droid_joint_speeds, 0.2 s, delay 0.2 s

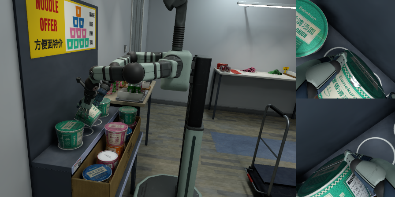R joints 88 2 78 82 44 16 65, 520 178 350, 14 91 -39, 43 -41 -81, 28, tips 50 79 70, 27 117 85, 5 121 94, -18 109 93. L joints 92 65 80 100 49 -11 36, 522 231 368, 19 -90 -38, -26 -42 87, 28, tips 50 -79 70, 28 -115 87, 5 -124 91, -18 -113 90. Torso joints 791. Base. Camera 57 1338 773, 11 -95 -29, -99 -13 7

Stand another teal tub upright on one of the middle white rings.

[-0.09, 0.05, -0.38, 0.23, -0.84, 0.57, -0.58, 0.85, 0.000, 0.000, 0.000, 0.000, 0.000, 0.000, 0.000, 0.000, 0.000, 0.000, 0.000, 0.000, -0.24, 0.37, -0.12, 0.53, -0.72, 0.74, -0.34, 0.68, 0.000, 0.000, 0.000, 0.000, 0.000, 0.000, 0.000, 0.000, 0.000, 0.000, 0.000, 0.000, 0.000, 0.000, 0.000, 0.00]
